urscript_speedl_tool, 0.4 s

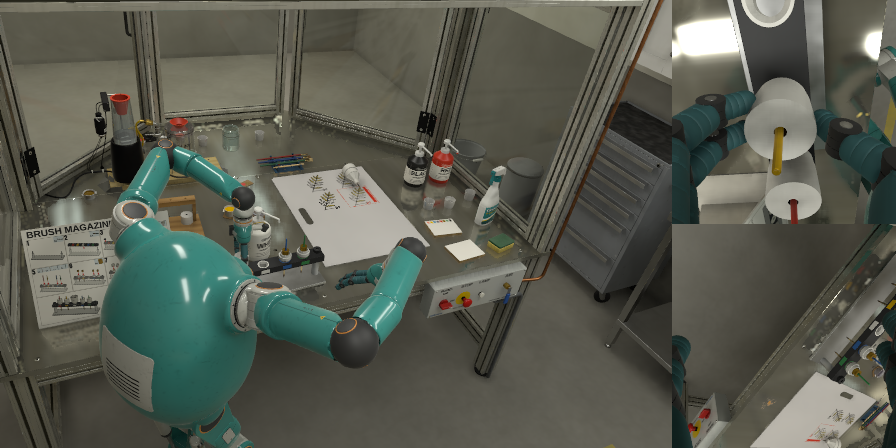R 180 990 1054, -31 91 26, -86 -39 34, 126, tips 0 -75 146, 12 74 147, -12 74 147. L -181 1177 1403, -1 100 1, 27 1 -96, 36, tips 0 26 144, 12 -26 146, -12 -28 146. Base. Camera 1334, 6 58 81, 99 -11 0

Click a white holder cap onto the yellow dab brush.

speedl(in_tool([0.000, 0.000, 0.000, 0.00, 0.00, 0.00]), a=5) # right
rq_move(0) # right
set_thumb([0.000, 0.000, 0.000]) # right
set_index([0.000, 0.000, 0.000]) # right
set_middle([0.000, 0.000, 0.000]) # right
speedl(in_tool([0.000, 0.000, -0.002, 0.00, 0.00, 0.00]), a=5) # left
rq_move(162) # left
set_thumb([0.000, 0.054, 0.014]) # left
set_index([0.000, -0.044, 0.008]) # left
set_middle([0.000, -0.047, 0.008]) # left
set_base([0.000, 0.000, 0.000])
